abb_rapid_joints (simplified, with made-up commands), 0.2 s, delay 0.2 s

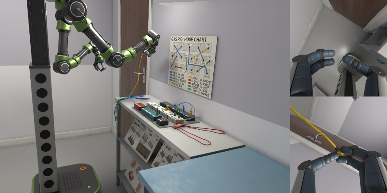R joints -9 36 88 35 -95 -89, 656 72 1250, -5 97 -23, -51 18 84, 0, tips 0 -8 130, 12 12 132, -12 0 128. L joints 25 -15 141 27 -109 101, 356 337 1060, 10 33 -94, 49 -84 -24, 17, tips 0 17 129, 12 -16 131, -12 -16 131. Torso joints 744. Base. Camera -108 -1627 1334, 41 88 -24, 91 -41 3
T_ROB_R: MoveAbsJ [-9.1,35.9,87.7,35.5,-94.6,-88.5], v10, fine, tool0;
T_ROB_R: g_MoveTo 0.0;
T_ROB_R: Set_thumb [0.0,-8.0,130.1];
T_ROB_R: Set_index [11.5,12.1,132.1];
T_ROB_R: Set_middle [-11.5,0.0,128.5];
T_ROB_L: MoveAbsJ [25.1,-14.8,141.3,26.8,-109.5,100.9], v10, fine, tool0;
T_ROB_L: g_MoveTo 16.6;
T_ROB_L: Set_thumb [0.0,17.4,129.4];
T_ROB_L: Set_index [11.5,-16.3,130.7];
T_ROB_L: Set_middle [-11.5,-16.2,130.8];
Set_torso [744.4];
Set_base [0.0,0.0,0.0];

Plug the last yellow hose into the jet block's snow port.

T_ROB_R: MoveAbsJ [-9.1,35.9,87.8,35.5,-94.7,-88.5], v10, fine, tool0;
T_ROB_R: Set_thumb [0.0,-3.1,128.2];
T_ROB_R: Set_index [11.5,-3.9,120.9];
T_ROB_R: Set_middle [-11.5,-1.3,127.0];
T_ROB_L: g_MoveTo 20.2;
T_ROB_L: Set_thumb [0.0,20.4,132.4];
T_ROB_L: Set_index [11.5,-19.3,133.8];
T_ROB_L: Set_middle [-11.5,-19.2,133.8];
Set_base [-0.1,0.0,0.0];
